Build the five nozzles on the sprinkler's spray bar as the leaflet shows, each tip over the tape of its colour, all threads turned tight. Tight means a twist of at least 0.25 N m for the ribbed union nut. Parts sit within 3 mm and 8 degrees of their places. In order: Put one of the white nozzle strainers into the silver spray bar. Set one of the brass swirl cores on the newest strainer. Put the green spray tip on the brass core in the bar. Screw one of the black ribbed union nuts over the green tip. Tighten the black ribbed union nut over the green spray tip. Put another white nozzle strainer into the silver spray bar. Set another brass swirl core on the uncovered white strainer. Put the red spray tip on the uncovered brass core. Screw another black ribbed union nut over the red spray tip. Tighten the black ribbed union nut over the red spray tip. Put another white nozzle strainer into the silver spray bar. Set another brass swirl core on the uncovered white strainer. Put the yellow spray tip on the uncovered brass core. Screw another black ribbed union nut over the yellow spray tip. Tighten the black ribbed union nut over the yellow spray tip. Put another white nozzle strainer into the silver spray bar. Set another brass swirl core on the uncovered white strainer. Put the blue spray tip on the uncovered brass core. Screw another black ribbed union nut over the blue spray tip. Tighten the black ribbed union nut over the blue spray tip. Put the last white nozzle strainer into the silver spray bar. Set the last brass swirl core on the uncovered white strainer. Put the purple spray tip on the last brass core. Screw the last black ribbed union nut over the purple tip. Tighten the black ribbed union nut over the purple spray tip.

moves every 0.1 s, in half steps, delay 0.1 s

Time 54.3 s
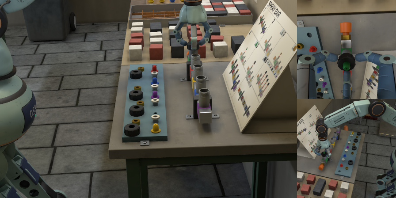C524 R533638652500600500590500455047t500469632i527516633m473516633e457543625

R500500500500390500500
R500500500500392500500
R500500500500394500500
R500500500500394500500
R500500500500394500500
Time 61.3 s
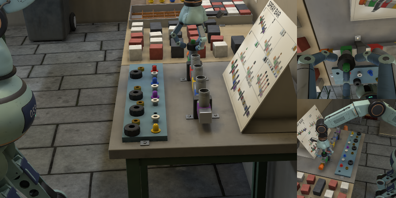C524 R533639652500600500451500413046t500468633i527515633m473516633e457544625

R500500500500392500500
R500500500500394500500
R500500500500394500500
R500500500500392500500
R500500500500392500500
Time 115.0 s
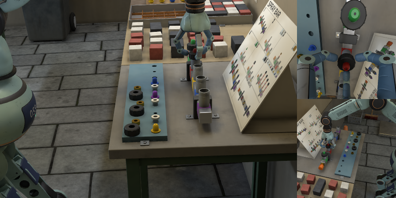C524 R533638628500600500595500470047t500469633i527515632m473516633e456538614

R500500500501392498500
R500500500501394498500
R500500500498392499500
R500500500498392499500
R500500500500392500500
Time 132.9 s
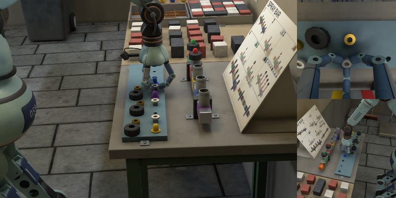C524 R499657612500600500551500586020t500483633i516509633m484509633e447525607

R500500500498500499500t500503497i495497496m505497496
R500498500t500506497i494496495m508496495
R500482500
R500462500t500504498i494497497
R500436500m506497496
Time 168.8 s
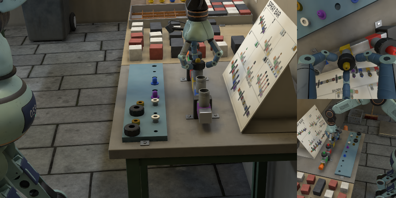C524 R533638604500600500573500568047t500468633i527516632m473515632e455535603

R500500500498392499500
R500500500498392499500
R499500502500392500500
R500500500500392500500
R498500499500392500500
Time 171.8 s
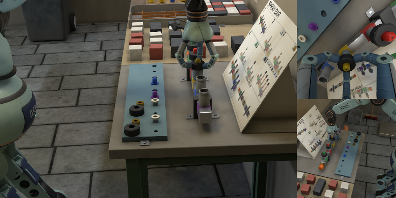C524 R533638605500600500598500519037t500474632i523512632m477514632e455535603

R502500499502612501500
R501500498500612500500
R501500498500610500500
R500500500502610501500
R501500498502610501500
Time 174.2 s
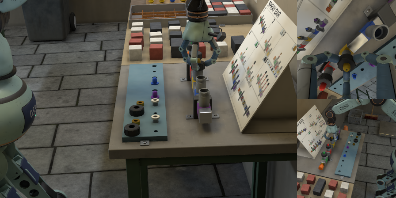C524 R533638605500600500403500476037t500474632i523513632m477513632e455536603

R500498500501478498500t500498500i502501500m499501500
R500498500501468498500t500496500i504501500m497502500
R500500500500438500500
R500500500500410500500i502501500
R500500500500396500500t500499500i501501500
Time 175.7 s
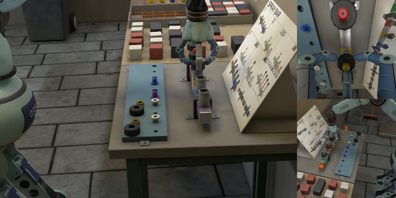C524 R533638605500600500589500454047t500469632i528515633m473516632e455536603

R500500500500392500500
R500500500500394500500
R500500500500394500500
R500500500500392500500
R500500500500394500500
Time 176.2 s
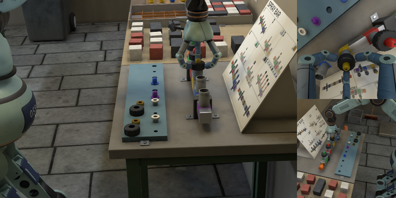C524 R533638605500600500585500552047t500469632i528515633m473516632e455536603

R500500500498392499500
R500500500498392499500
R500500500500392500500
R500500500500394500500
R500500500500394500500
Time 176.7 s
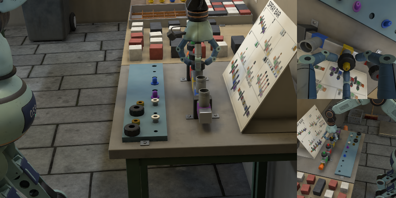C524 R533638605500600500500500600047t500469632i528515633m473516632e455536603

R500500500500392500500
R500500500501390498500
R500500500499392498500
R498500499498392499500
R500500500500400500500
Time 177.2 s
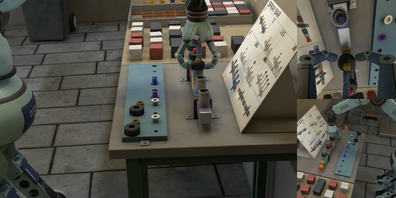C524 R533638605500600500415500553047t500469632i528515633m473516632e455535603

R500500500500438500500
R500500500500478500500
hold
hold
hold
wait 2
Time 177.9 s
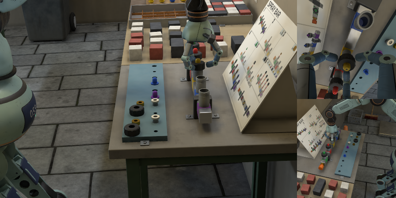C524 R533638605500600500402500517047t500469632i528515633m473516632e455536603

hold
R500502500
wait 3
R500500500500504500500t500504500i495498500m504498500
R500500500500516500500
R500500500500552500500
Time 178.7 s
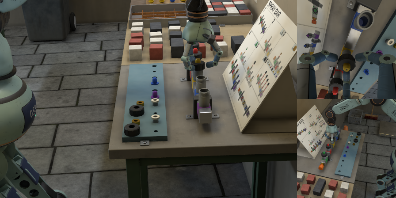C524 R533638605500600500402500518045t500469632i527515633m474515632e455536603

R500500500500588500500t500505500
R500500500500606500500t500503499i496498498m503497498
R500500500500610500500t500507497i490494494m509493495
R500500500500610500500t500511494i484491490m515490491
R500500500502612501500t500512494i484491490m516490491
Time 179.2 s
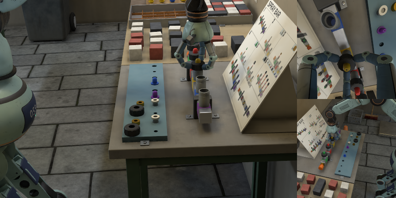C524 R533638604500600500443500582038t500473632i524513632m477514632e455535603

R500498500502610501500m515491491
R500498500502612501500
R500498500500610500500
R502498501500612500500
R502498501502610501500
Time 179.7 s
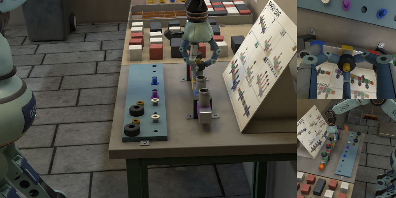C524 R533638605500600500543500590037t500474632i523513632m477514632e455535603

R500498500502610501500
R500498500502610501500
R500498500502612501500
R501498498500610500500
R501498498500612500500
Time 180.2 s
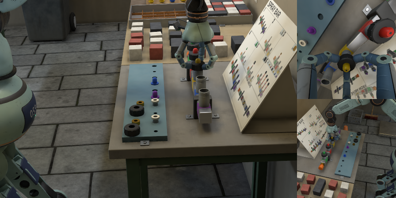C524 R533639605499600500600501509037t500474632i523513632m477514632e456536603

R500498500501612498500
R500498500501608498500
R501498498502610501500
R501498498502610501500
R501498498500610500500
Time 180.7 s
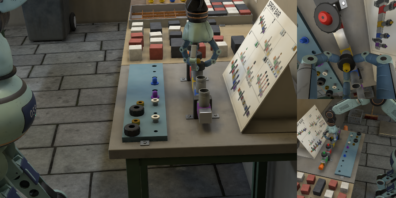C524 R533639605499600500558500418037t500474632i523513632m477514632e456536603

R501498498500612500500t500512493i484493491
R500498500500610500500
R500498500500610500500
R500498500500610500500
R500498500500610500500
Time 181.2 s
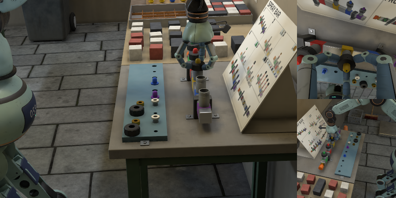C524 R533639605500600500458500409037t500474632i523513632m477513632e456536603

R500498500500612500500
R500498500500602500500
R500498500500564500500
hold
R500498500500504500500
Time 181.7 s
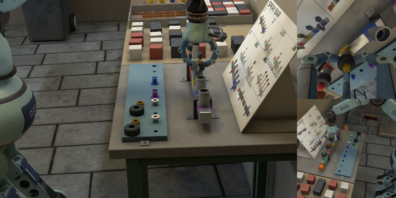C524 R533639605500600500403500475037t500474632i522513632m477514632e456536603

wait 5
R500496500
hold
hold
R500496500500492500500t500506497i492496496m508495496
R500496500500484500500t500499500i499500500m501500500
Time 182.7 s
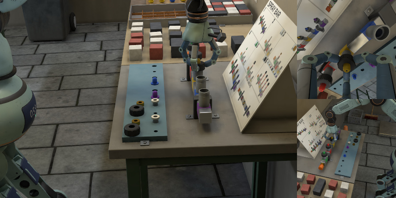C524 R533639605500600500403500477037t500474632i522513632m477514632e456536603

R500496500500478500500t500498500i502501500m499501500
R500498500498468499500t500496500i504501500m497502500
R500500500498440499500t500496500
R500502500500410500500
R500500500500396500500i502501500
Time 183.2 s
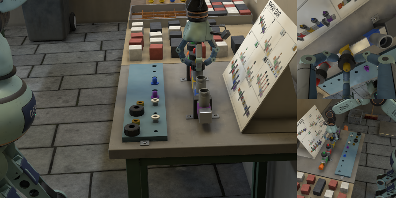C524 R533638605500600500415500448044t500470632i526515633m474515633e455536603

R498500499500392500500
R498500499500392500500
R500500500500392500500
R500500500500392500500
R500500500500392500500
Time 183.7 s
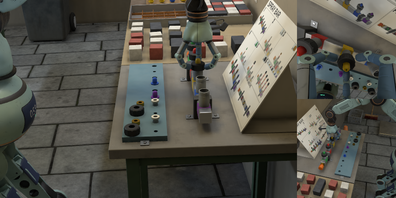C524 R533638604500600500498500400047t500469632i527516633m473515633e455536603

R500500500500394500500
R500500500500392500500
R500500500500392500500
R500500500499392498500
R500500500499392498500
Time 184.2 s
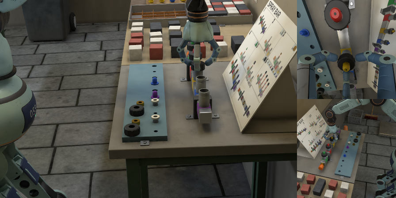C524 R533638605500600500584500446047t500469632i527516633m473515633e456536603

R500500500500394500500
R500500500499392502500
R500500500500392500500
R500500500500392500500
R500500500498392499500
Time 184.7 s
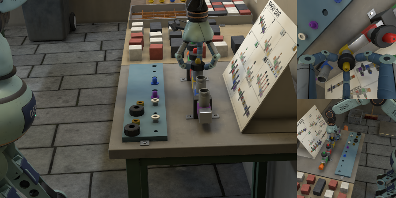C524 R533638605500600500590500543047t500469632i527516633m473515633e455536603

R500500500498392499500
R500500500500394500500
R500500500500394500500
R500500500500394500500
R500500500500392500500
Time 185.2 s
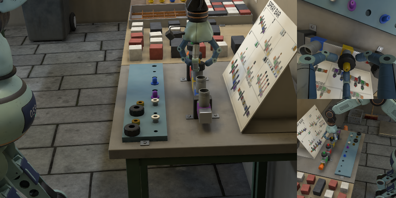C524 R533638604500600500512500599047t500469632i527516633m473515633e456536603

R500500500501392498500
R500500500499392498500
R500500500498392499500
R500500500500392500500
R500500500500400500500
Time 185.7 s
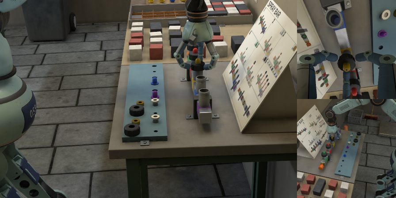C524 R533638604500600500421500562047t500469632i527516633m473515633e455536603

R500500500500440500500
R500500500500478500500
hold
hold
hold
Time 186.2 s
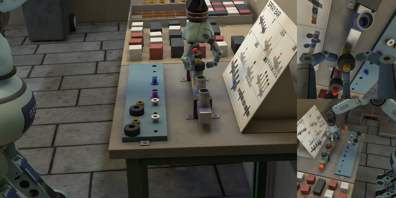C524 R533638604500600500402500518047t500469632i527516633m473515633e456536603

hold
hold
R500502500
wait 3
R500500500500504500500t500504500i496497500m504498500
R500500500500516500500
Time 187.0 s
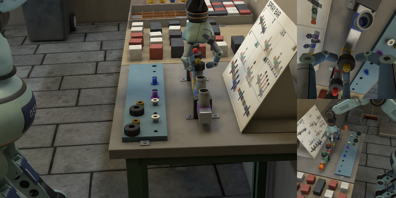C524 R533639604500600500402500518047t500469632i527516633m473515633e456536603

R500500500500552500500i496497500m504498500
R500500500500588500500t500506500i495498500m499500500
R502500501500606500500t500503499i497499498m503497498
R502500501500610500500t500507497i491495495m510493495
R499500502500610500500t500510494i485492490m516490490
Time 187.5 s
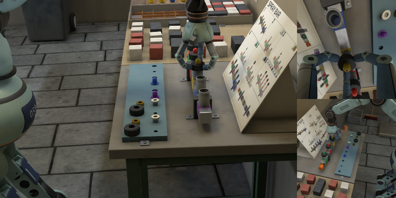C524 R533639604500600500436500577039t500473633i524514633m476515633e456536603

R500500500500610500500t500512493i483491489m517489489
R500500500502610501500m515490490
R500498500502610501500t500511494i484492490
R502498501502610501500
R502498501500610500500
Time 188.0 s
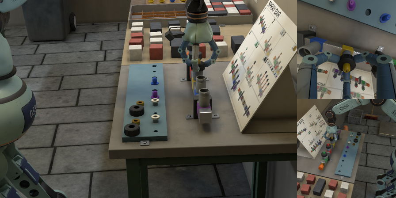C524 R533639604500600500533500594037t500474632i523513632m477514632e456536603

R502498501500610500500
R502498501502610501500
R502498501502612501500
R502498499500612500500
R502498499500612500500
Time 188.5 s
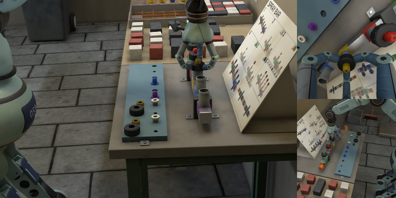C524 R533639605499600500598501519037t500474632i523512632m477514632e456536603

R500498500501612498500
R500500500500500500500
Ri481498491m512487492
hold
hold
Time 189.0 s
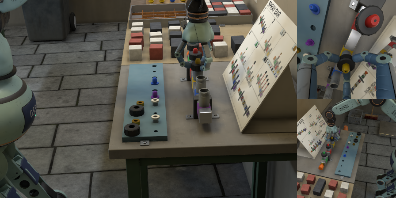C524 R533639605499600499599501488037t500474632i523511631m477515632e456536603

hold
R499500496500502500500
R499500496500518500500t500512493m516488490
R499500496500536500500
R501500498502534501500
R501500498502526501500t500512493i482497491m513486490
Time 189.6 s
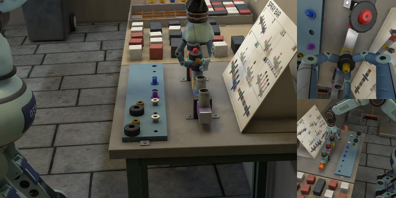C524 R533639605499600499596501472036t500474632i523510631m479516632e456536603

hold
R499500498500506500500
Ri481499491m512485491
hold
Rt500510495i487496494m509488494
Rt500503498i495499498m504496498
Rt500499500i501500500m499500500
Rt500497500i502502500m497501500
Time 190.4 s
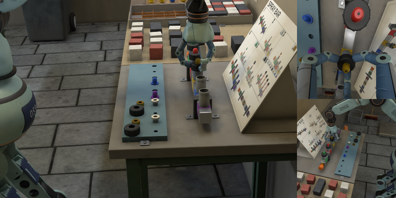C524 R533639605499600500593501464036t500474632i524510632m479516632e456536603

R500500500t500496500i503502500m496502500
hold
hold
Ri500502500m499499500
R500498500i500503500m498498500
R500482500
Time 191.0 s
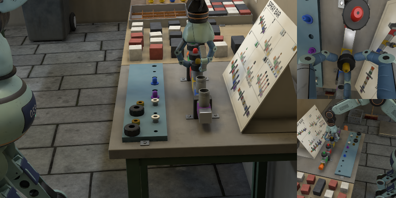C524 R533639604499600500593501464045t500469632i528512632m475518632e456536603

R498462499500498500500
R486444492500488500500i500501500
R472438483500476500500
R450454471500456500500
R433478459500436500500
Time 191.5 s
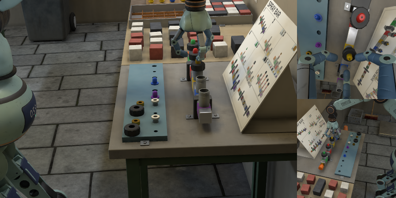C524 R530628603499600500596500472046t500469632i527515632m473516632e451530602

R428494456500428500500
R431504457500426500500
R435514460498424501500
R438524463498426501500
R443538466499426502500
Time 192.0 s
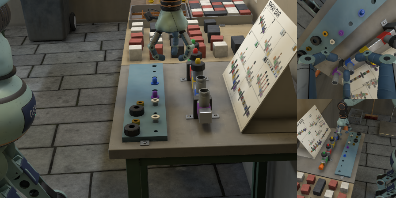C524 R511627592500600500593500537046t500469632i527515632m473516632e438517598

R449552468500426500500
R463566477500432500500
R475574484500442500500
R488564492500462500500
R495544496498484499500
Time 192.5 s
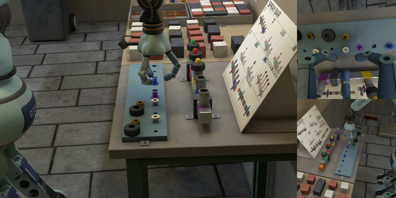C524 R499642585500600501552499585046t500469632i527515632m473516632e438518594

R498522499
hold
hold
hold
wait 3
R500514500t500504500i496498500m503497500
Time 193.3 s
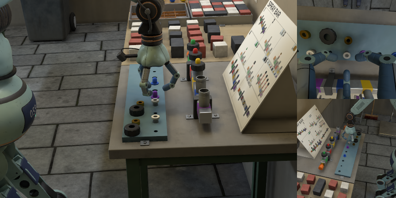C524 R499648584500600500546500589046t500469632i527515632m473516632e441520594

R501528502501500502500
R501532502m504498500
R502530501500500500500t500504500i496498500m504498500
R500524500t500502500i498500500m501500500
R498520499t500505498i493496497m506496497
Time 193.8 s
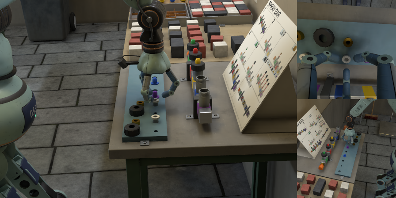C524 R499654584499600500546500589037t500473632i523513632m477513632e445524593

R500514500t500501499i497499499m503498499
R500508500t500505497i492495496m509495496
Rt500501500i499499500m501499500
Rt500499502i503502503m497502503
Ri505503503
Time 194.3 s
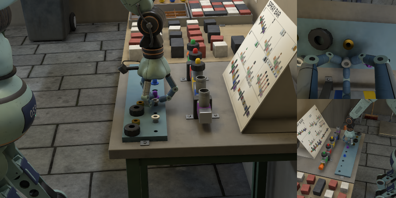C524 R499657584499600500546500589023t500479630i516509629m484509629e447525593

Rm497502502
Rt500505500i496498500m504498500
Rt500506500i496498500
Rt500506500i496498500
Rt500504500i496498500m504498500
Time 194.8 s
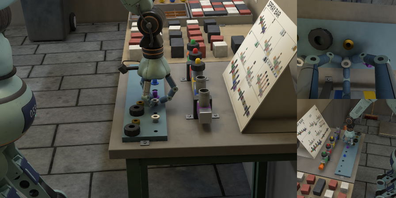C524 R499657584499600500546500589024t500480632i518510632m483510632e447525593

Rt500501500i496498500m504498500
Rt500499499i499499499m501499499
Rt500501498i497498497m504498497
Rt500504497i494497495m506496495
R500498500t500505497i494497496
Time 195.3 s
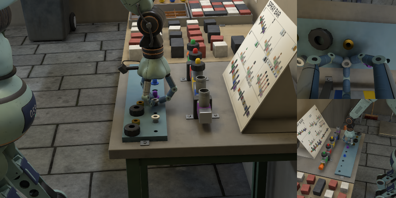C524 R499657584499600500546500589020t500482632i516509632m485509632e447525593

R500482500
R500462500t500504498
R502438501500502500500
R504418499500504500500
R513410500500508500500
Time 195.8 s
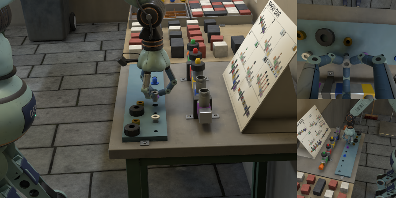C524 R499649584500600500546500589018t500483632i515509631m485508631e442521594

R523408499500512500500
R541414495500516500500
R558428494500516500500
R578452492500516500500
R590474491500516500500
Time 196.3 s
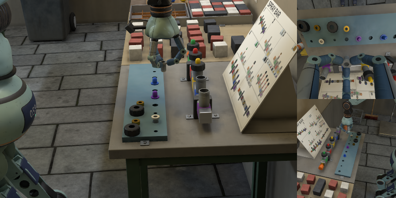C524 R508626583500600500556500583018t500483632i515509631m485508631e436516595

R592492492500514500500
R588502493500510500500
R564510494500506500500
R541512495
R520506497
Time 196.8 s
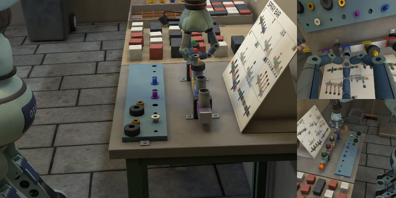C524 R530624581499600500565501576018t500483632i515509631m485508631e450529593

R506502500
R500500500501500498500
Ri496496498
hold
hold
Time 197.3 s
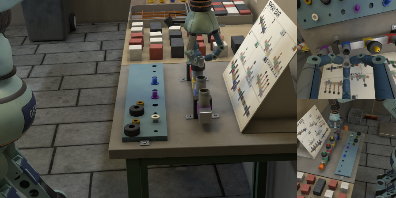C524 R533624581500600500566500576018t500483632i515508631m485508631e452532593

hold
R500520500
R500540500
R500546500i494498497m505496497
R500542500
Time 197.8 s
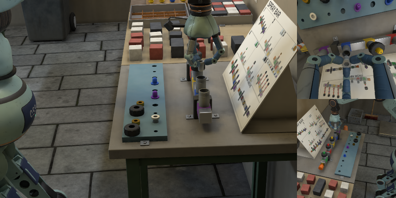C524 R533629581500600500566500576018t500483632i516508632m485508631e453533592

R498534499
R500524500
R500516500
R500510500
hold
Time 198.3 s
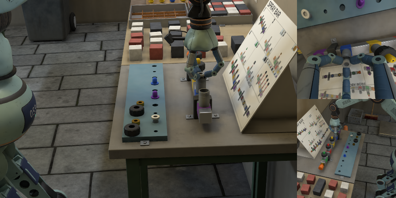C524 R533637581500600500565500576018t500483632i515508632m485508631e455536592

hold
Rt500503499i496497498m504497498
Rt500501499i499499499m501499499
Rt500499500i501501500m499500500
Rt500497500i503502500m497502500
